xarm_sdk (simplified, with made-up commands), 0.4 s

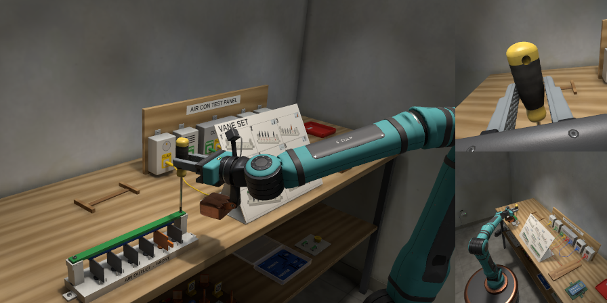R 494 421 230, 95 31 -7, 31 -95 3, 33. Base. Camera -306 1039 649, 67 -65 -36, -67 -74 6
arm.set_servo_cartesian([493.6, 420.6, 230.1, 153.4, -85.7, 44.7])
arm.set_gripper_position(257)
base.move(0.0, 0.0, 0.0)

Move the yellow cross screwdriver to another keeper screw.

arm.set_servo_cartesian([493.6, 420.2, 227.9, 153.4, -85.7, 42.2])
arm.set_gripper_position(180)
base.move(-0.1, -0.1, 0.0)
